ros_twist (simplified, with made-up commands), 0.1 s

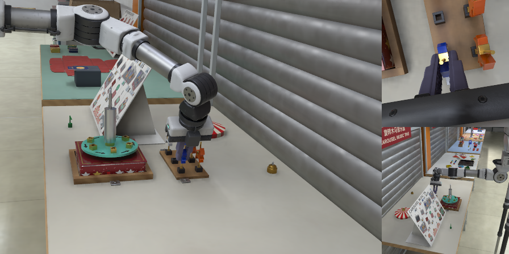R 824 -143 60, 0 42 -91, 100 2 0, 11. Base. Camera 496 -1214 509, 29 90 -31, 96 -28 7

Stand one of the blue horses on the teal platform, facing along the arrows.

twist: {linear: {x: 0.000, y: 0.000, z: 0.040}, angular: {x: 0.00, y: 0.00, z: 0.00}}
gripper: {position: 0.000}
cmd_vel: {linear: {x: 0.000, y: 0.000}, angular: {z: 0.00}}
